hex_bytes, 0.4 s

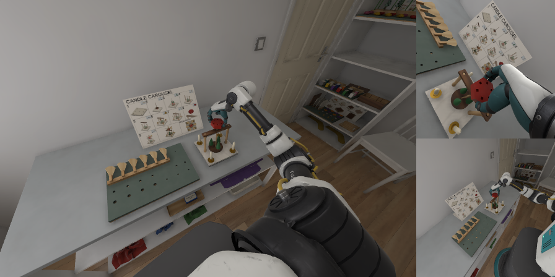R 55 469 570, 0 100 0, -85 0 53, 58, tips 15 9 124, 24 83 126, 6 82 125, -10 42 57, -22 41 52. Base. Head -36 45. Camera 683, 1 72 69, 100 -1 0

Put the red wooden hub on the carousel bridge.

8068078628008008008C77FF80D8028097FF8018008008008017FE80F800800800800800800800800
